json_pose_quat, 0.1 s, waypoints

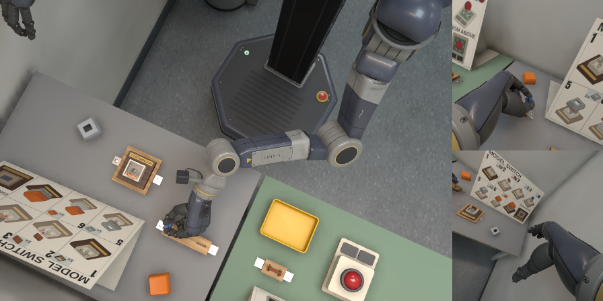R 410 -428 334, 0 0 -100, 100 0 0, 96, tips 15 -12 123, 21 106 124, 4 106 125, -13 107 122, -28 104 102. L 661 3 85, 56 -52 -64, -69 -73 0, 0, tips 15 -35 124, 17 -56 126, 6 -44 69, -9 -41 61, -21 -40 55. Base. Camera 594 125 1171, -15 -9 -98, -53 85 0
{"right": {"position": [0.410, -0.428, 0.334], "rotation": [0.001, -0.707, -0.707, 0.000], "gripper": 0.096, "thumb": [0.015, -0.012, 0.123], "index": [0.021, 0.106, 0.124], "middle": [0.004, 0.106, 0.125], "ring": [-0.013, 0.107, 0.122], "little": [-0.028, 0.104, 0.102]}, "left": {"position": [0.661, 0.003, 0.085], "rotation": [0.156, 0.843, -0.335, 0.391], "gripper": 0.000, "thumb": [0.015, -0.035, 0.124], "index": [0.017, -0.056, 0.126], "middle": [0.006, -0.044, 0.069], "ring": [-0.009, -0.041, 0.061], "little": [-0.021, -0.040, 0.055]}, "base": [0.000, 0.000, 0.000]}

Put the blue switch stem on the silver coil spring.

{"right": {"position": [0.410, -0.427, 0.334]}, "left": {"position": [0.653, -0.013, 0.096], "rotation": [0.184, 0.816, -0.396, 0.378], "gripper": 0.001, "thumb": [0.016, -0.042, 0.122], "index": [0.018, -0.047, 0.123], "middle": [0.006, -0.044, 0.067], "ring": [-0.010, -0.041, 0.058], "little": [-0.021, -0.040, 0.053]}}
